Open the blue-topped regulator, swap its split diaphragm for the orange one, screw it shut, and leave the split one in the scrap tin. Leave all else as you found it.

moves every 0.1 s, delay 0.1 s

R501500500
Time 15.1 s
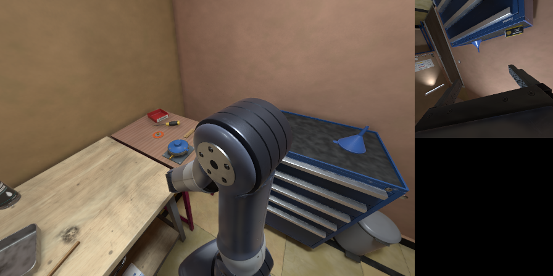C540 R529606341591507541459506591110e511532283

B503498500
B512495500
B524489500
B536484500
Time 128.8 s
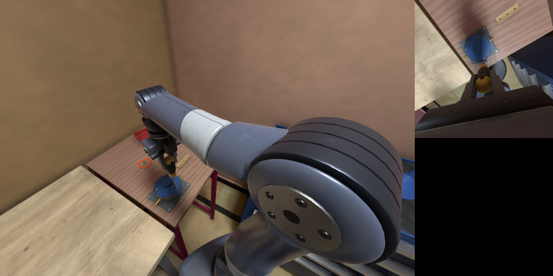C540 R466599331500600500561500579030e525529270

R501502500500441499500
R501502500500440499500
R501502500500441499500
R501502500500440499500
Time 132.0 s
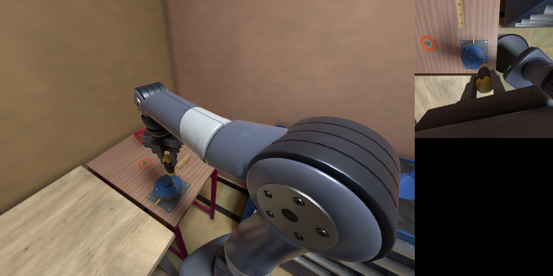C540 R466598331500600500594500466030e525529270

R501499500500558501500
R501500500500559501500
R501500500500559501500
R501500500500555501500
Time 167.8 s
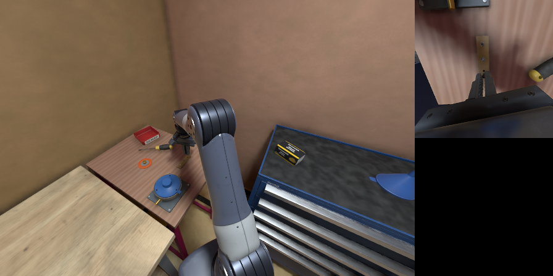C540 R470646389500600500403500526008e502547320

R500505500
R500505500
R501504499
R501504499
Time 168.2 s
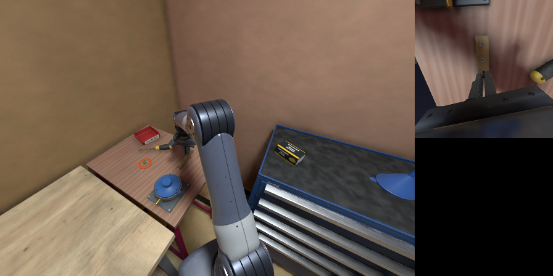C540 R470648389500600500403500526008e502547321

R501505499
R501505500
R501505500
R501505499
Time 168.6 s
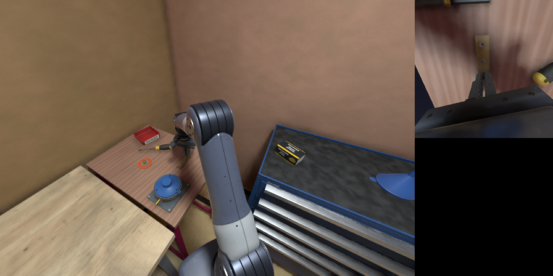C540 R470650389500600500403500526008e501548322

R501504499
hold
hold
hold
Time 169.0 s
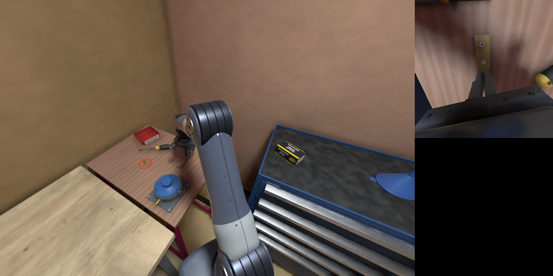C540 R470652389500600500403500526008e501549322

R500499499500501500514
hold
hold
hold
hold
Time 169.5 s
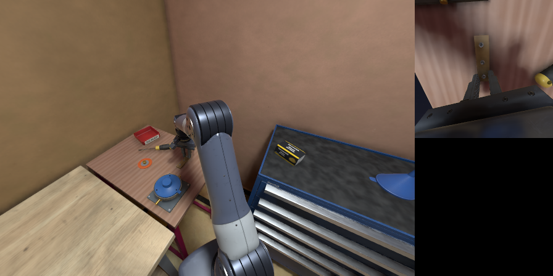C540 R470652389500600500404500527022e501549322

hold
R501490499
R501481497501499500500
R498477487502496501500
R494479476504492501536
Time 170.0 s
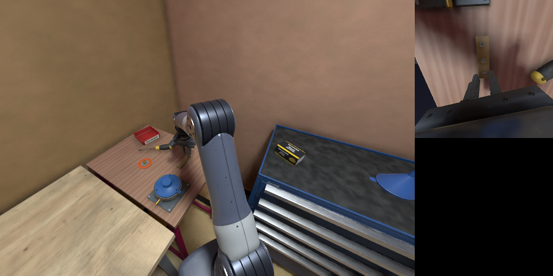C540 R470647388500600501403500525022e502547320

R490481467506489501500
R489482461507486502500
R488484457508485502500
R487485455508485501500
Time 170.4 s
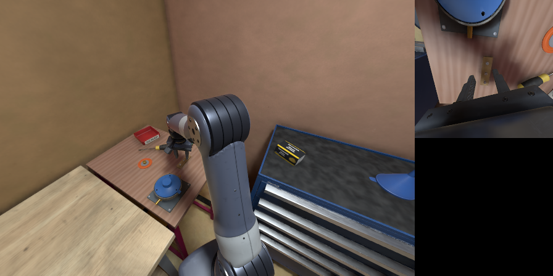C540 R466639373496599510400496508046e505538306

R487484455508485500500
R488484457508485500500
R488485458508485500500
R489487460508486500500
